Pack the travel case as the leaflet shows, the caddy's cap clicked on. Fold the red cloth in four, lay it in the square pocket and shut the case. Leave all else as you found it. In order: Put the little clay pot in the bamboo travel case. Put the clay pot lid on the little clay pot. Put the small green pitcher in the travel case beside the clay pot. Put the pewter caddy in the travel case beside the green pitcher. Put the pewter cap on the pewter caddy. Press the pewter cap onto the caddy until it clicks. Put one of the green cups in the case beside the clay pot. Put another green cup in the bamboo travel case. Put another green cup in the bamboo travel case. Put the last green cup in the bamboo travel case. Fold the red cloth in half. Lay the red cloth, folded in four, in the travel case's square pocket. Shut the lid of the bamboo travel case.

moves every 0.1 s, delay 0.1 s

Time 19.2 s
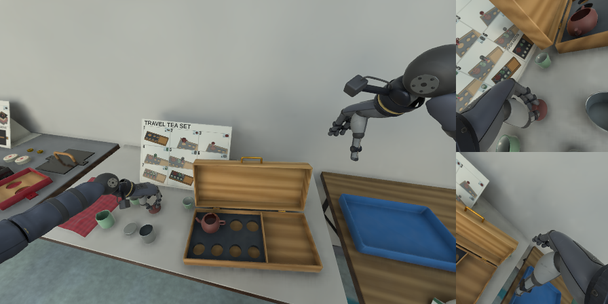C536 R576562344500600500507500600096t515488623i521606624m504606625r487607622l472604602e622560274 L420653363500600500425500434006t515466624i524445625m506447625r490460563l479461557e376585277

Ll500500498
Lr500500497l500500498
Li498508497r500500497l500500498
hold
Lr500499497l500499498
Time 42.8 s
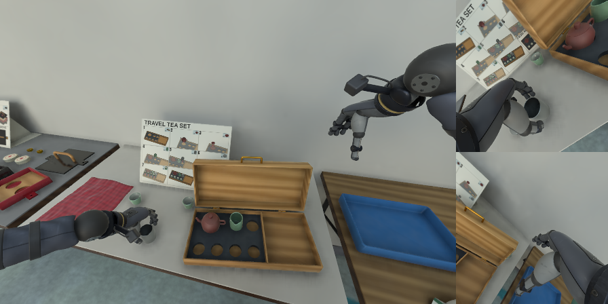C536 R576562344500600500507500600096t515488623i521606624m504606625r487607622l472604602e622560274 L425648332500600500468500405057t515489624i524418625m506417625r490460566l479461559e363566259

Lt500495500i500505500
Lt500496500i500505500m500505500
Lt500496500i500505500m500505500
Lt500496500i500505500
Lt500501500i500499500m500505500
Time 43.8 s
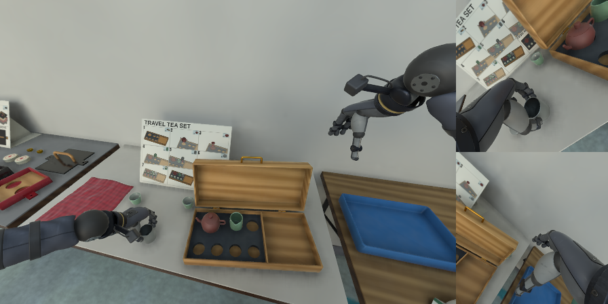C536 R576562344500600500507500600096t515488623i521606624m504606625r487607622l472604602e622560274 L425648332500600500468500405041t515482624i524426625m506426625r490460564l479461558e363566259

Li499508499m500507498r500500497
Ll501499498
Lr500500497l500500498
Ll500500498
hold
Lr500499497l500499498
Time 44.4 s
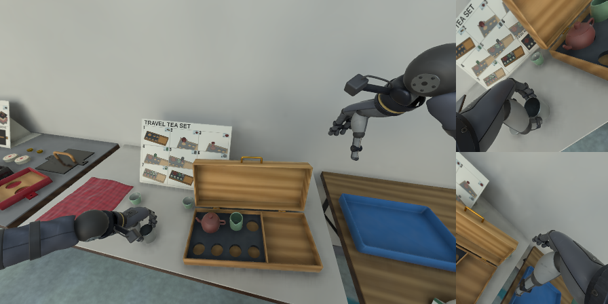C536 R576562344500600500507500600096t515488623i521606624m504606625r487607622l472604602e622560274 L425648332500600500468500405040t515481624i524426625m506427625r490460560l479461554e363566259

hold
hold
L500495500r499499498l500499499
L500485500
L501473500
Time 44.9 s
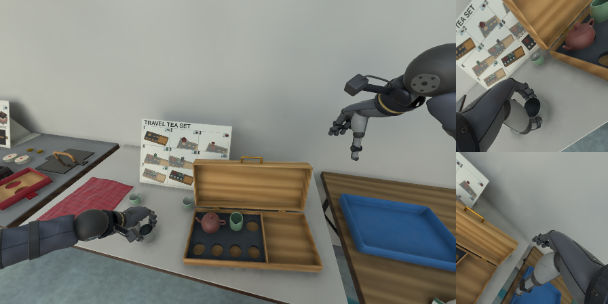C536 R576562344500600500507500600096t515488623i521606624m504606625r487607622l472604602e622560274 L425647332500600500468500405040t515481624i524426625m506427625r490459557l478459552e363566259

L504462500500501500500r500498499l500499499
L515459501500502500500e499490501
L532464503500503500500e505494518
L547473505500504500500
L553481506500504500500
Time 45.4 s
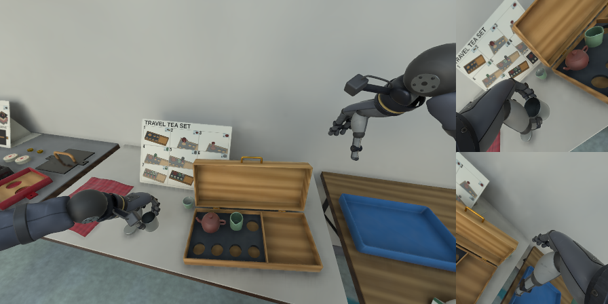C536 R576562344500600500507500600096t515488623i521606624m504606625r487607622l472604602e622560274 L434628333500600501465501406040t515481624i524426625m506427625r490457556l478458551e363562260

L555487505500504500500
L556490505500504500500
L557492505500504500500e531505549
L557494505500504500500e535501548
L556496505500505500500
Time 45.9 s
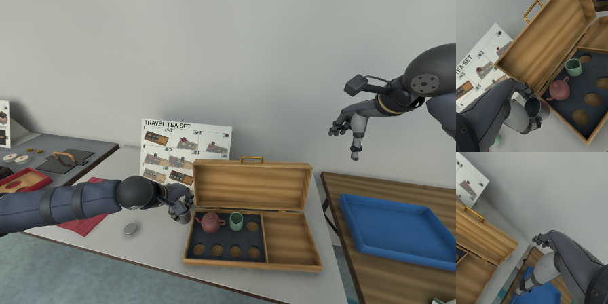C536 R576562344500600500507500600096t515488623i521606624m504606625r487607622l472604602e622560274 L464623335500600500458500409040t515481624i524426625m506427625r490457556l478458551e375565284

L556498505500505500500
L556499505500504500500
L557501505500504500500
L557502505501504499500e550503530
L556504505501504499500
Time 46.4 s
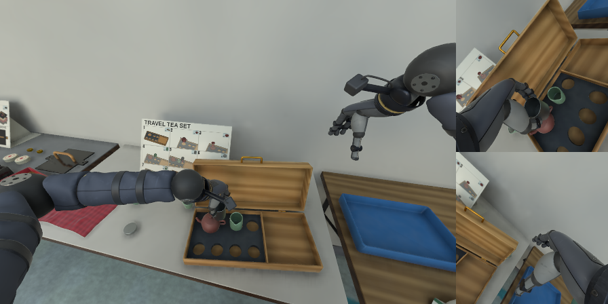C536 R576562344500600500507500600096t515488623i521606624m504606625r487607622l472604602e622560274 L494622338500600500451499413040t515481624i524426625m506427625r490457556l478458551e399568305

L555507505500504500500
L554512505500504500500
L545520504500503500500
L528532502501502499500e529517503
L512536501501501499500
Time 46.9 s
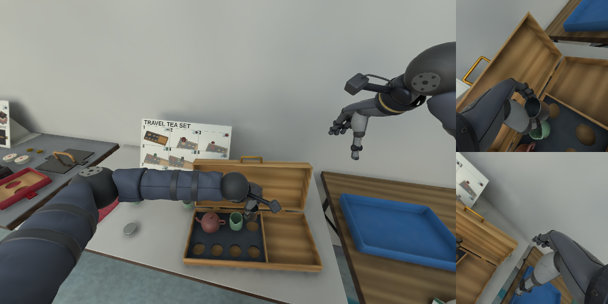C536 R576561344500600500507500600096t515488623i521606624m504606625r487607622l472604602e622560274 L521629340499600500445499416040t515481624i524426625m506427625r490457556l478458551e425572314

L502532500
L499521500
L499509500
hold
hold
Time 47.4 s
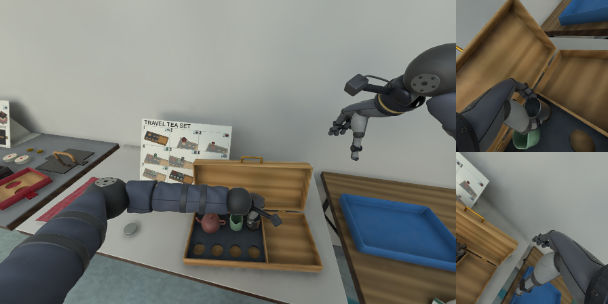C536 R576562344500600500507500600096t515488623i521606624m504606625r487607622l472604602e622560274 L523641340500600500445500417040t515481624i524426625m506427625r490457556l478458551e429579313

hold
L499500500
L499502499
L499503499
L499504499
L499504500
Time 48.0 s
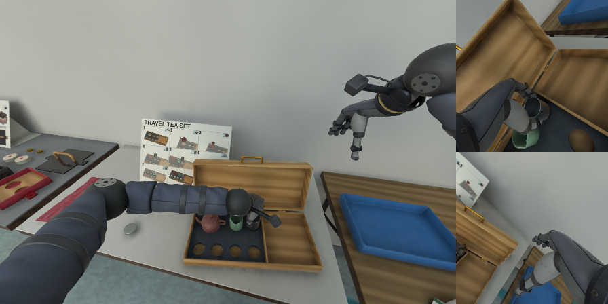C536 R576562344500600500507500600096t515488623i521606624m504606625r487607622l472604602e622560274 L523642340500600500445500417040t515481624i524426625m506427625r490457556l478458551e428580313

L500504500
L500504500
L500505499
L500505500
L500504500
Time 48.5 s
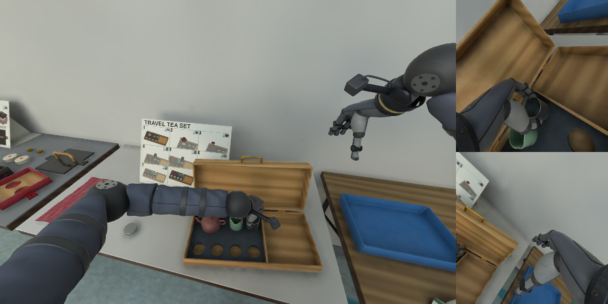C536 R576562344500600500507500600096t515488623i521606624m504606625r487607622l472604602e622560274 L522644340500600500445500417040t515481624i524426625m506427625r490457556l478458551e429581313

L500504500
L500504500
L500503500
L500500500
hold
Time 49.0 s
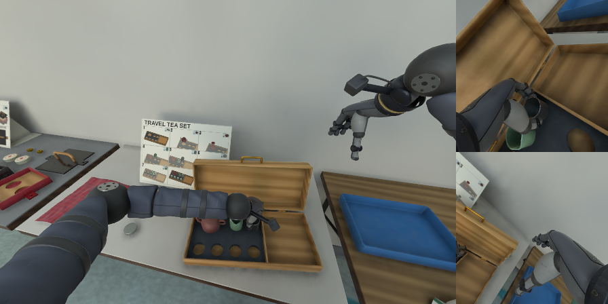C536 R576562344500600500507500600096t515488623i521606624m504606625r487607622l472604602e622560274 L523646340500600500445501417040t515481624i524427625m506427625r490457556l478458551e429583312

L500500500
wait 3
Lt502487498m500506499
Lt501494499i499504499m500503499
Lt500501500i500499500m500499500
Lt500502500i500498500m500498500
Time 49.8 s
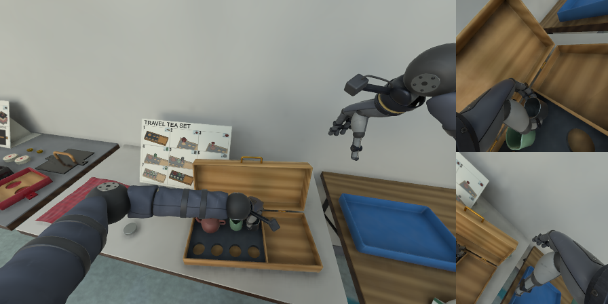C536 R576562344500600500507500600096t515488623i521606624m504606625r487607622l472604602e622560274 L522646340500600500445500417040t515482624i524426625m506427625r490457556l478458551e429583312

Lt500503500i500497500m500497500
Lt500503500i500496500m500496500
Lt500506500i500493500m500493500r500502502l500501502
Lm500494500r500501504
Lt500503500r500502507l501502505
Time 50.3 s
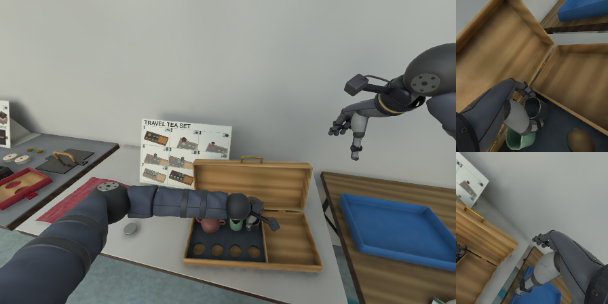C536 R576562344500600500507500600096t515488623i521606624m504606625r487607622l472604602e622560274 L522646340500600500445500417052t515487624i524420625m506420625r490458557l478459552e429583312

Lm500498500l501501503
Lr500501503l501502504
Lr500500502l501502503
Lr500500502
L500494500r500500502l500500502
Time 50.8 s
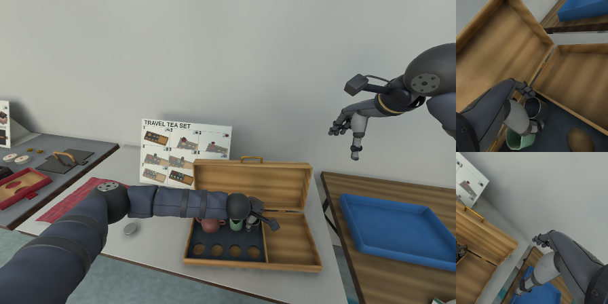C536 R576562344500600500507500600096t515488623i521606624m504606625r487607622l472604602e622560274 L522646340500600500445500417057t515489624i524418625m506417625r490459563l479462557e429583312

L500486499r500500502
L494480497500501500500
L486477494500503500500l500499501
L473480490500504500500
L459487484499505500500e458486491
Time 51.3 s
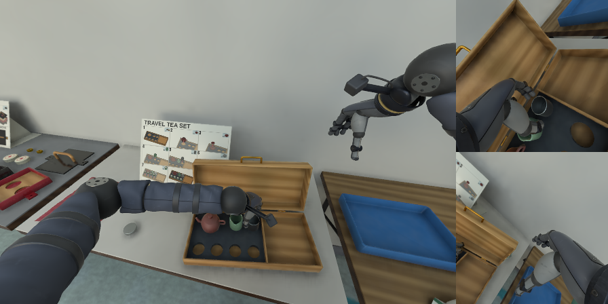C536 R576562344500600500507500600096t515488623i521606624m504606625r487607622l472604602e622560274 L518637338500600501442501418057t515489624i524418625m506417625r490459566l478461559e425579313

L450493482499506500500
L447496483500507500500
L447498485500507500500
L447499487500507501500e449486470
L446499490499507501500
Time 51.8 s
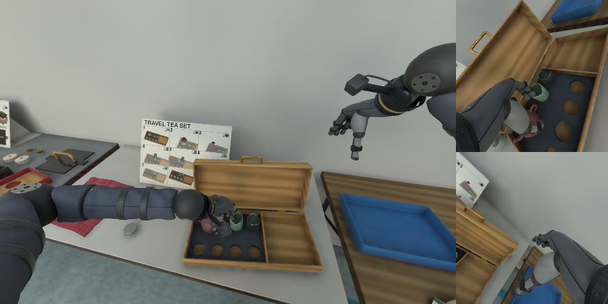C536 R576562344500600500507500600096t515488623i521606624m504606625r487607622l472604602e622560274 L492634330500600501434501425057t515489624i524418625m506417625r490459566l478461560e399573303

L446499492499507500500
L445501494499506500500
L445501496500506500500
L445501499500507500500
L446502501500507500500
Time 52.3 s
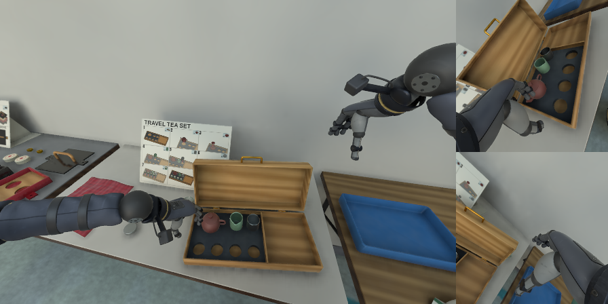C536 R576562344500600500507500600096t515488623i521606624m504606625r487607622l472604602e622560274 L463635327500600500425500434057t515489624i524418625m506417625r490459566l478461560e375566283

L446503504500507501500e480487464
L446504506500507501500e485489469
L446504508500507500500
L446506510500507500500
L447507512500507500500
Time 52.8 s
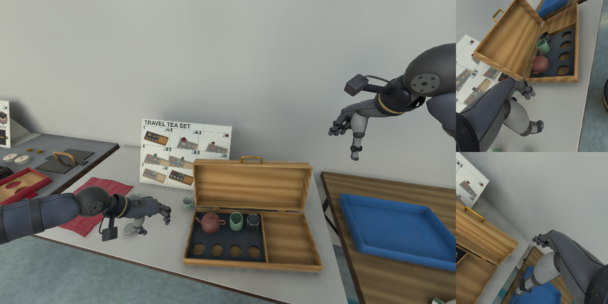C536 R576562344500600500507500600096t515488623i521606624m504606625r487607622l472604602e622560274 L434636330500600501418501443057t515489624i524418625m506417625r490459566l478461560e364560264

L448508513499507500500
L451510515500507501500
L456513515500507501500
L467516512500506500500
L480517508500504500500
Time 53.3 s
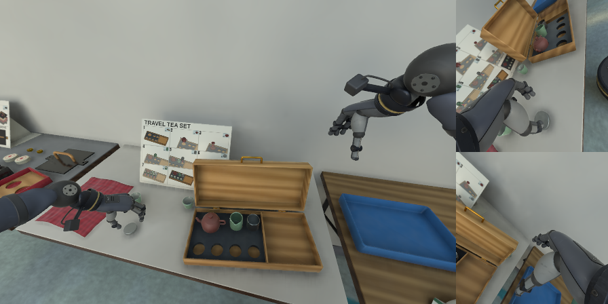C536 R576562344500600500507500600096t515488623i521606624m504606625r487607622l472604602e622560274 L408642338500600500411500454057t515489624i524418625m506417625r490459566l478461560e363562260

L491514503
L498506501
hold
hold
L500502500
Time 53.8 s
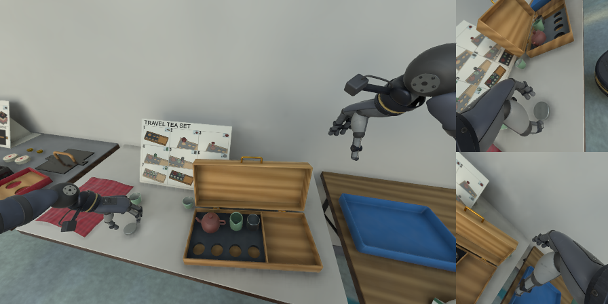C536 R576562344500600500507500600096t515488623i521606624m504606625r487607622l472604602e622560274 L405646340500600500410500456057t515489624i524418625m506417625r490459566l478461560e364564263

L500510500
L500519500
L500521501
L500518501e504504509
L500510500
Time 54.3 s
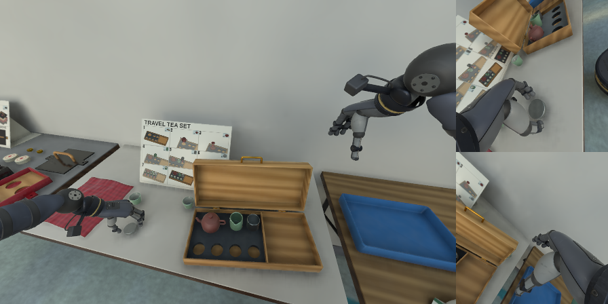C536 R576562344500600500507500600096t515488623i521606624m504606625r487607622l472604602e622560274 L405654340500600500410500456057t515489624i524418625m506417625r490459566l478461560e365566265

hold
hold
L500500499
hold
hold
Lt500494500i500505500m500505500
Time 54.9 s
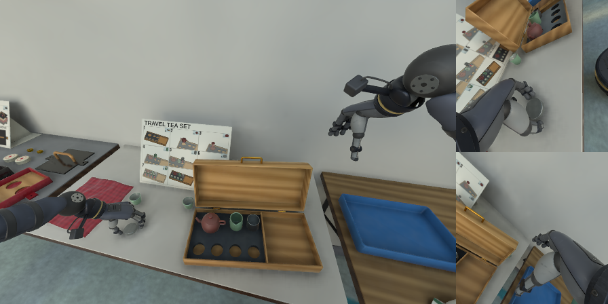C536 R576562344500600500507500600096t515488623i521606624m504606625r487607622l472604602e622560274 L405656340500600500410500456057t515489624i524418625m506417625r490459566l478461560e366567267

hold
Li500505500
Lt500496500i500505500m500505500
Lt500496500i500505500m500505500
Li500505500
Lt500501500i499500500m500505500
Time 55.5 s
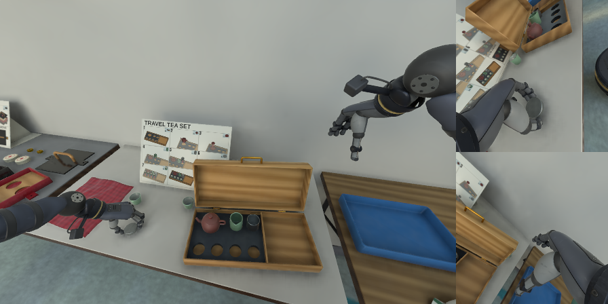C536 R576562344500600500507500600096t515488623i521606624m504606625r487607622l472604602e622560274 L405656340500600500410500456043t515483624i524425625m506425625r490459566l478461560e366567267

Lt500492499i499503499m500503499
Lt502476495i499511498m500509497r500500498l501500498
Lt504461487i499518495m499515494r500500497
Lt504460486i498520495m499518494l501500497
Lt504460485i497522494m499520493r500500497
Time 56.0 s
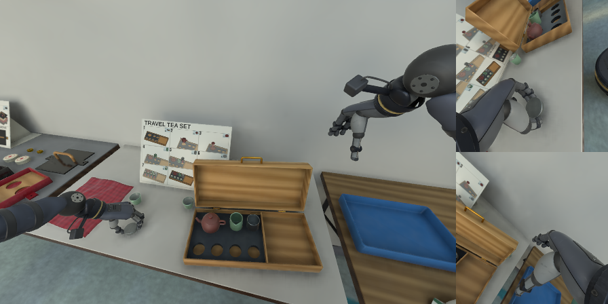C536 R576562344500600500507500600096t515488623i521606624m504606625r487607622l472604602e622560274 L405656340500600500410500456039t515480624i524426625m506427625r490459564l479461558e366567267

Lt504461486r500500497l500500498
Ll500500498
Lr500500497l500500498
hold
Lt504460485r500499497l500499498
hold
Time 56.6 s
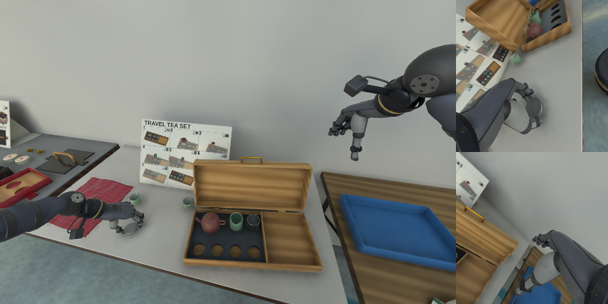C536 R576562344500600500507500600096t515488623i521606624m504606625r487607622l472604602e622560274 L405656340500600500410500456038t515480624i523427625m505427625r490459559l479460554e366567267

L500495500
L500486500r500499498l500499498
L506477500
L516471500500499500500
L529470500500497500500
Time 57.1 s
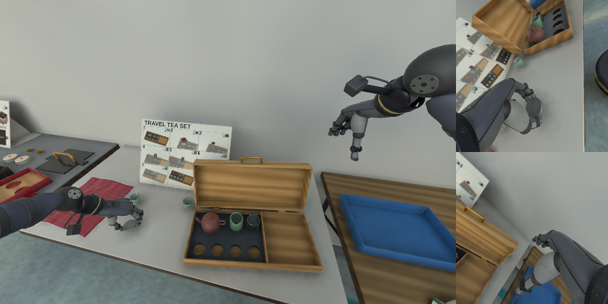C536 R576562344500600500507500600096t515488623i521606624m504606625r487607622l472604602e622560274 L407649340500600500410500456038t515480624i523426625m505427625r490458556l478459551e365565265

L541474501500497500500
L549479501500497500500
L552484501500497500500e506493517
L553486501500496499500
L554488501500496499500
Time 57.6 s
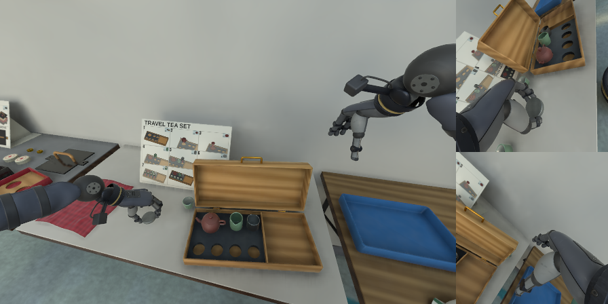C536 R576562344500600500507500600096t515488623i521606624m504606625r487607622l472604602e622560274 L430637340499600500413500451038t515480624i523426625m505427625r490458556l478459551e366561268

L554490500500497500500
L554491500500497500500
L554492500500496499500t503460485r499499500e521495533
L554493500500496499500e526495535
L554493501500496500500
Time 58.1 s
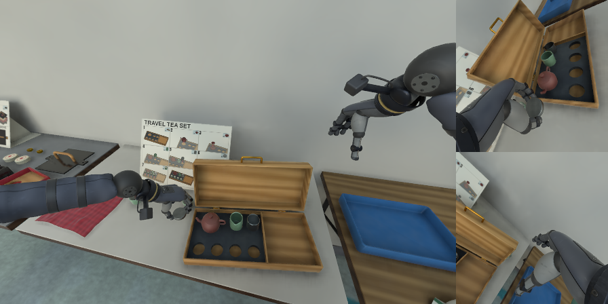C536 R576562344500600500507500600096t515488623i521606624m504606625r487607622l472604602e622560274 L458632340500600500416500445038t515480624i523426625m505427625r490458556l478459551e374559283

L555494501500496500500
L554495501500496500500
L554496501500497499500
L554497500500497499500e540504530
L554498500500496500500e545504529
